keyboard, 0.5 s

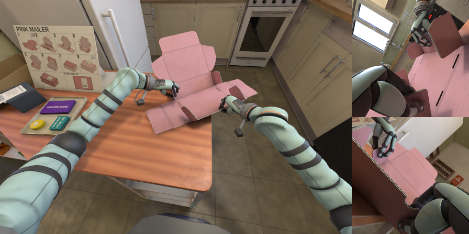R 178 424 379, -23 86 46, -38 -52 77, 0, tips 13 29 103, 17 38 104, 3 39 104. L -26 405 447, 34 90 28, -92 38 -11, 6, tips 14 -29 104, 17 -47 107, 4 -48 105. Base. Head 9 38. Camera 1263, -3 79 62, 100 4 0

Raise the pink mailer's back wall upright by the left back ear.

L> z43 thumb -2 15 1 index 1 -14 0 middle -1 -16 1
